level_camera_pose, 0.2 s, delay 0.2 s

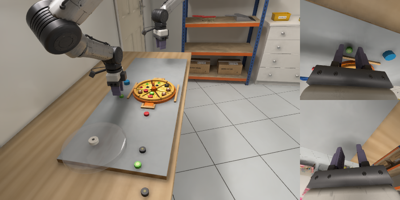R 45 368 1174, 0 100 0, -41 0 91, 35. L -178 441 778, 0 100 0, 12 0 99, 34. Base. Camera 495, -3 54 84, 100 6 0
R511592544500600500459500591035 L456610444500600500512500599034 B500500500

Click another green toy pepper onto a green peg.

R511592543 L455613445
